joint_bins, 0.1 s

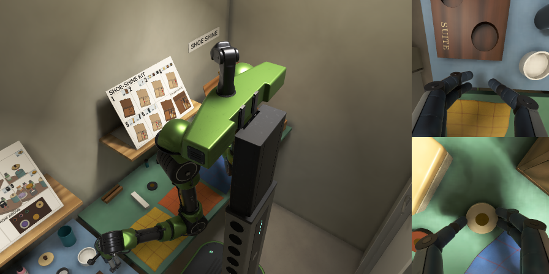R joints 44 -9 110 -142 88 -77, 382 -417 865, 5 -7 -100, -82 -57 0, 50, tips 0 -32 145, 12 35 147, -12 36 146. L joints 64 -13 127 36 -95 118, 276 476 941, 0 5 -100, 99 -12 -1, 27, tips 0 23 145, 12 -21 146, -12 -22 147. Torso joints 693. Base. Camera -427 843 2240, 41 -64 -66, -84 -54 0

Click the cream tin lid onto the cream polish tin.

128 128 130 128 130 129 71 128 128 128 128 128 128 128 128 128 128 128 128 128 128 128 55 128 128 128 128 128 128 128 128 128 128 128 128 128
